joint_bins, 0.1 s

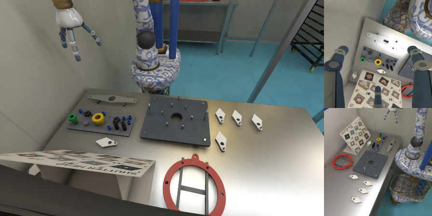R joints -25 2 -58 97 0 81 -115, 374 -200 336, 0 -4 -100, 14 99 -4, 142, tips 0 -82 147, 71 41 147, -71 41 147. Torso joints 558. Base. Camera 924 245 620, -67 -12 -73, -16 99 -1

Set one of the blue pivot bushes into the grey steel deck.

143 131 145 133 129 120 132 255 128 128 128 128 128 128 128 128 128 127 128 128 128
